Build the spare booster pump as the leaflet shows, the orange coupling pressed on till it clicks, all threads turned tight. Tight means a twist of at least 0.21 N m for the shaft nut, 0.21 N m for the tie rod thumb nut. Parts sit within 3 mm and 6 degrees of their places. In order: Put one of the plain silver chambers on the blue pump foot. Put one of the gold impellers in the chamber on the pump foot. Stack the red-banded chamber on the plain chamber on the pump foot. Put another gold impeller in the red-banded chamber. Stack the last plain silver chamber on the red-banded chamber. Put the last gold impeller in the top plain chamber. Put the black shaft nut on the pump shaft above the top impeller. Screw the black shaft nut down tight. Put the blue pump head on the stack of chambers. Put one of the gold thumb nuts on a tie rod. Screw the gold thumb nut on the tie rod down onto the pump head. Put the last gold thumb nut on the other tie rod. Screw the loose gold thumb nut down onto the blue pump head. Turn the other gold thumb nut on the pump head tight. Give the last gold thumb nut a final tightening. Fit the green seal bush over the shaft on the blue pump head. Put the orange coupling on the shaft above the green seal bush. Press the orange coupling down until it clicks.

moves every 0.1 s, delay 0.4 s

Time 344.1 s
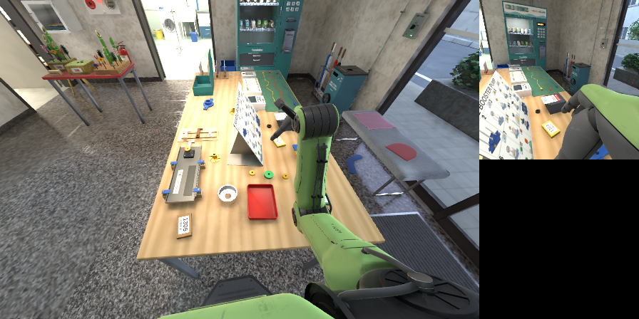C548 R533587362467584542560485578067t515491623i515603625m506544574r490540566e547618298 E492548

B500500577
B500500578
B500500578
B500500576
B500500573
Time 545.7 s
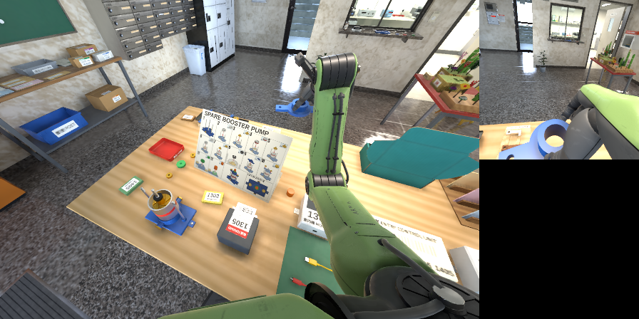C549 R551574380474588540574492567032t514514624i515578625m506545562r490542556e557599311 E492548

hold
hold
hold
B498500503
B492500512
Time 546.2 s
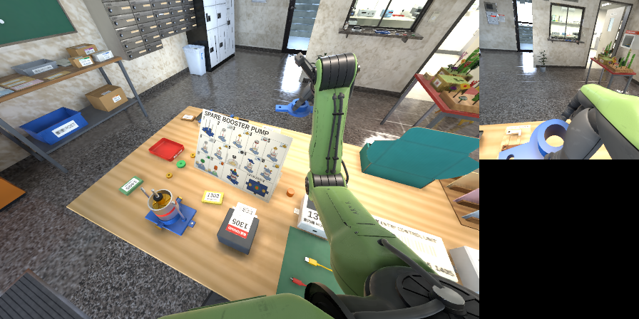C549 R551574380473588540574492567032t514514624i515578625m506545562r490542556e557599311 E492548

B485500523
R498496497501500500500 B477499531
R498496497 B470499539
R499497497 B464499547
B459499555
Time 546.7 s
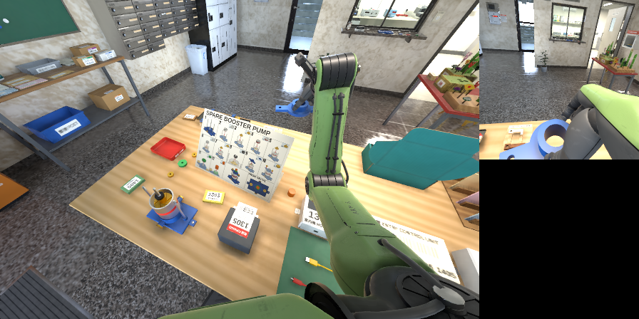C549 R551574380473588540574492567032t514514624i515578625m506545562r490542556e555599310 E492548

B455498563
R499497498 B453498568
R498497498 B453498571
B453498572
B454498571
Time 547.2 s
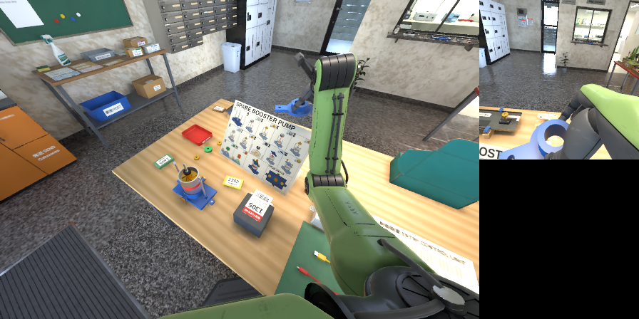C549 R551574380473588540574492567032t514514624i515578625m506545562r490542556e554599309 E492548

R500498499500500500500 B457498567
B461499561
R500498500 B466499553
B473499544
B480500534
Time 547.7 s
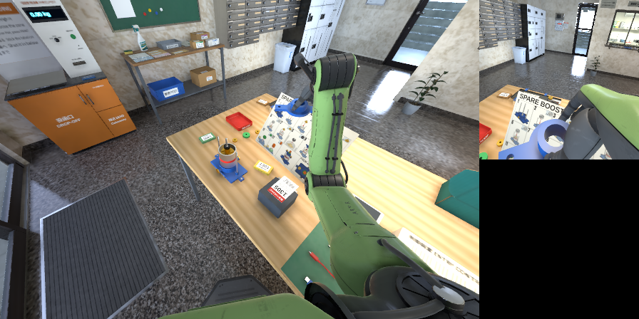C549 R550574380473587540574492567032t514514624i515578625m506545562r490542556e554599310 E492548

B487500521
R501499500 B495500511
B501500505
B507500506
B512500510
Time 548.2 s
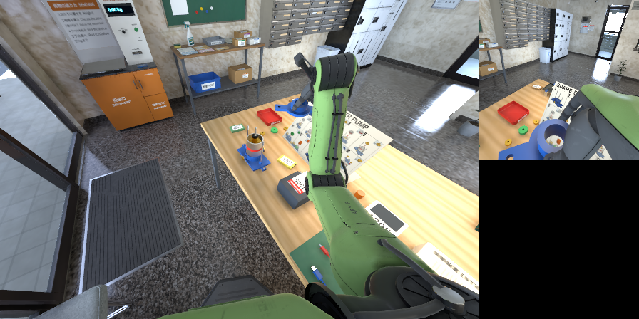C548 R551574380473588540574492567032t514514624i515577625m506545562r490542556e556599311 E492548

R499498500 B517500514
B521501517
B526501520
B531501521
B535501522
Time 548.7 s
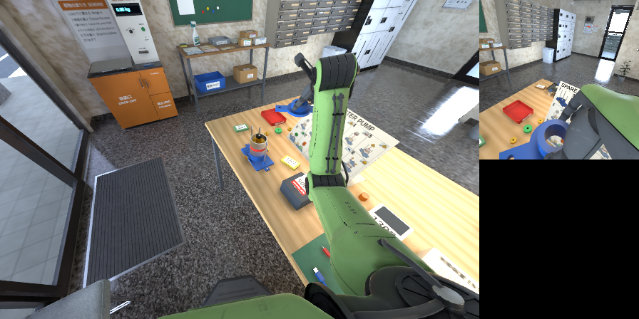C548 R551574380473588540574492567032t514514624i515577625m506545562r490542556e556599312 E492548

B539501525
R499498500 B544502527
B548502529
B551502530
B554502532
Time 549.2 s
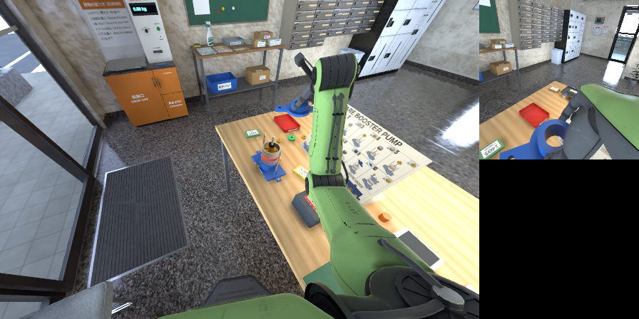C548 R551574380473588540574492567032t514514624i515577625m506545562r490542556e556599311 E492548

R499498499 B558502535
B561502537
B564503539
B566503540
B568503540
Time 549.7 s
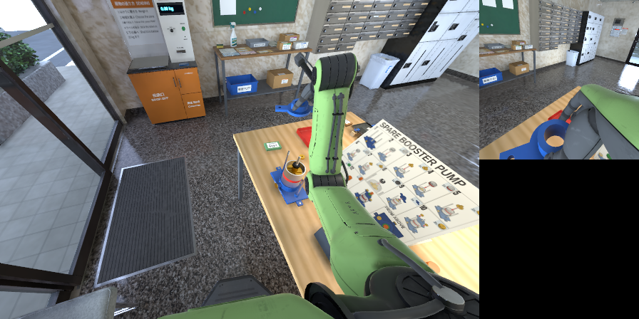C548 R551574380473588540574492567032t514514624i515578625m506545562r490542556e554599315 E492548

B570503541
B572503542
B572503543
B573503544
B574503545
